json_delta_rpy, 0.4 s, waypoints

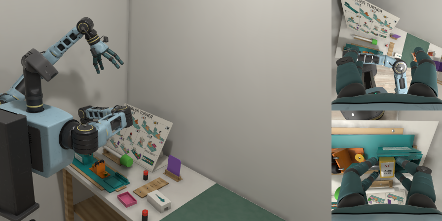R 439 81 882, 2 7 -100, 30 95 7, 39, tips 19 -28 131, 19 27 131, -19 27 131, -19 -28 131. L 455 -67 1367, 35 -36 -87, -7 -93 36, 112, tips 19 66 131, 19 -66 131, -19 -66 131, -19 66 131. Base. Camera -724 -929 1697, 85 39 -35, 44 -90 7

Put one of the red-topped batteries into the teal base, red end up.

{"right": {"position": {"x": -6.6, "y": -25.7, "z": 39.5}, "thumb": {"thumb_x": 0.0, "thumb_y": 0.0, "thumb_z": 0.2}, "index": {"index_x": 0.0, "index_y": 0.4, "index_z": 0.0}, "middle": {"middle_x": 0.0, "middle_y": 0.3, "middle_z": 0.0}, "ring": {"ring_x": 0.0, "ring_y": -0.1, "ring_z": 0.3}}, "left": {"position": {"x": 0.0, "y": 0.5, "z": 0.0}, "rotation": {"roll": 0.0, "pitch": 0.1, "yaw": 0.0}}, "base": {"forward": 0.1, "left": 0.1, "turn_left": 0.0}}
